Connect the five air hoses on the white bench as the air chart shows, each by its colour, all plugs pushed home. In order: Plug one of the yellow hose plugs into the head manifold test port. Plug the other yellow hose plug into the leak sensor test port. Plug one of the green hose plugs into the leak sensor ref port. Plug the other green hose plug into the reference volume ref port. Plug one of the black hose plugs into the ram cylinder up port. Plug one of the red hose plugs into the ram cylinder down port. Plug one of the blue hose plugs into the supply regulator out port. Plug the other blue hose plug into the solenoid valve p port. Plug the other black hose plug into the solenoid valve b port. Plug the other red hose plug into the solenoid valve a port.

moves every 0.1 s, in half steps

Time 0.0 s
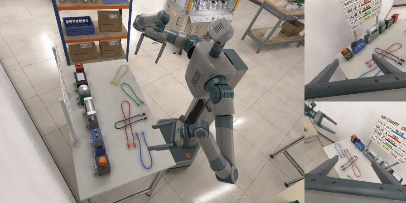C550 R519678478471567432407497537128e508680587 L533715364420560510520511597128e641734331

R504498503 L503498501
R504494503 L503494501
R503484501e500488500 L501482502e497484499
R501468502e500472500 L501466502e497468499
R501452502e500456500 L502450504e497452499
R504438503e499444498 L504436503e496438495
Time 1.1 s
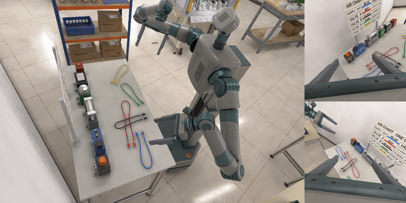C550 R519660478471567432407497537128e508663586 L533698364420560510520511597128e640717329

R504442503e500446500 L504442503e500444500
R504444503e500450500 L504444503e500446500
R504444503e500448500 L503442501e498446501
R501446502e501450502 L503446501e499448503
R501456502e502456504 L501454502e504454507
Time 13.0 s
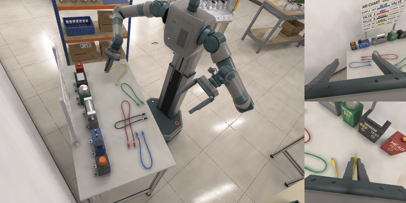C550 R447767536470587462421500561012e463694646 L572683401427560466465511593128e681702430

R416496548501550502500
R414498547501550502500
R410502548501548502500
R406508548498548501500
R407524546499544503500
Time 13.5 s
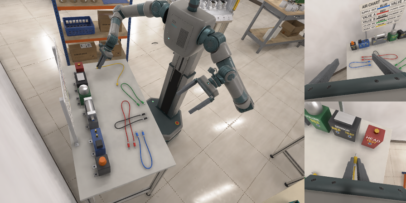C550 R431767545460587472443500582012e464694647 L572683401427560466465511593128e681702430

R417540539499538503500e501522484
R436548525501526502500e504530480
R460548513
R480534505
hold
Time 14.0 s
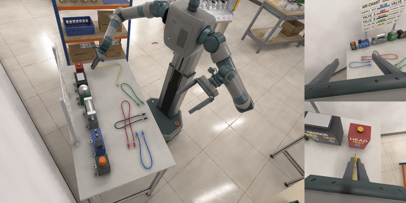C550 R416776550455587481462500592012e465699644 L572683401427560466465511593128e681702430

hold
hold
hold
hold
hold
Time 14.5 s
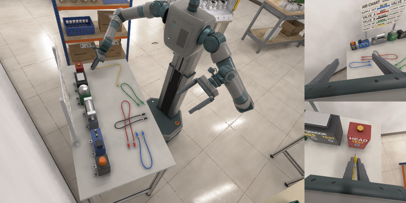C550 R416777550454587481462500592012e465699644 L572683402427560466465511593128e681702430

hold
R481500494
R463500484
R455500480
R455498482
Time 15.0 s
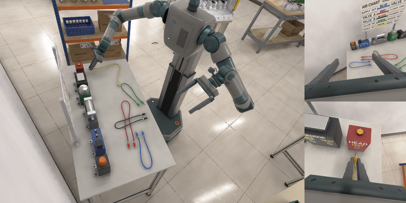C550 R412777548455587481462500592012e464701641 L572683402427560466465511593128e681702430

R467498487
R476496492
R482496495
R487496495498500501500
R490496498
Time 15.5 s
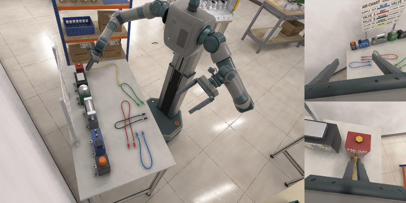C550 R406777546455587481462500592012e463702638 L572683402427560466465511593128e681702430

hold
R495496498
hold
hold
hold
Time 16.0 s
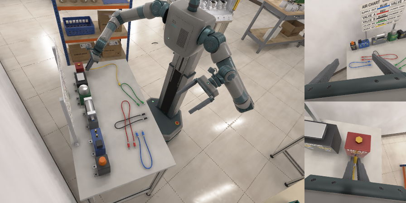C550 R406777546455587481462500592012e462702638 L572683402427560466465511593128e681702430

hold
R487496495
R479494493497500504500
R472494489498500505500
R472494489
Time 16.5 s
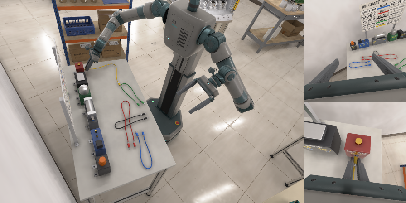C550 R405777546455587481462500592012e462702637 L572683402427560466465511593128e681702430

hold
hold
hold
hold
hold
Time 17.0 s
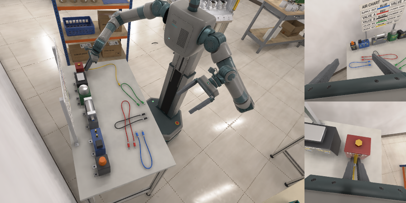C550 R404777545455588482462500593012e462703636 L572683402427560466465511593128e681702430

hold
R492496497497500504500
R498498501499500503500
R504498503
R506498504
hold
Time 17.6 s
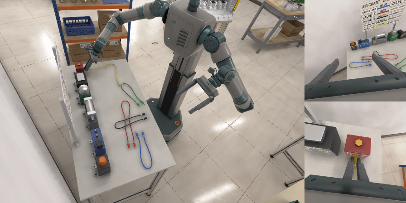C550 R404777545455587482462500593012e462703636 L571683401427560466465511593128e681702430

hold
hold
hold
R505498502499500498517
hold
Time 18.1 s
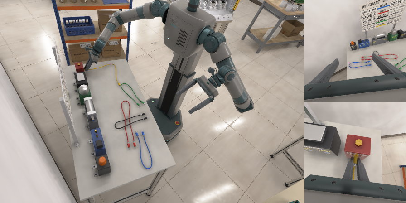C550 R404777545454587481462500593014e462702637 L571683401427560466465511593128e681702430

hold
hold
R504494503
R512478505
R520456508500496500500
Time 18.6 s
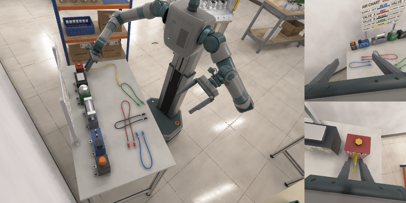C550 R405776546455587481462500593029e462702638 L572683401427560466465511593128e681702430

R534436510500484500500
R546426511500468500500
R560438504500456500500
R570456497500450500500
R573474491500448500500
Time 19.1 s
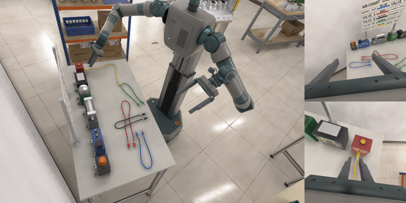C550 R414765547459587472444500583029e461690646 L572683402427560466465511593128e681702430

R573486486500448500500e495448527
R573494484499448498500
R570498484501450497500
R568500484501450497500
R566502485500448500500
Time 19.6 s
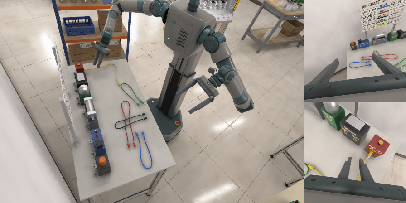C550 R428763544472588461419500558029e460681651 L572683401427560466465511593128e681702430

R564502484500448500500
R564502484500448500500
R562500485500450500500
R562500485500448500500
R562502485499448498500
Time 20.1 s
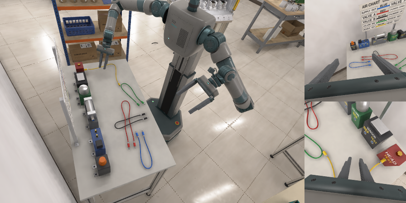C550 R440764540487588453403499525029e459678652 L572683401427560466465511593128e681702430

R564502484499448498500
R565502484499450498500
R567502483500448500500
R568502484502448499500
R570502484502448499500
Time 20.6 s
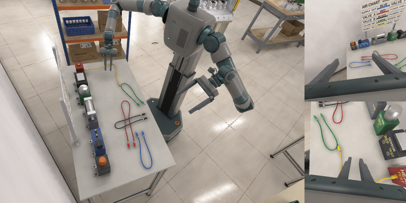C550 R453765537505588452401499490029e458679650 L572683402427560466465511593128e681702430

R573506482500448500500
R576508478500450500500
R575516476500452500500
R570522475500456500500
R555532475500466500500
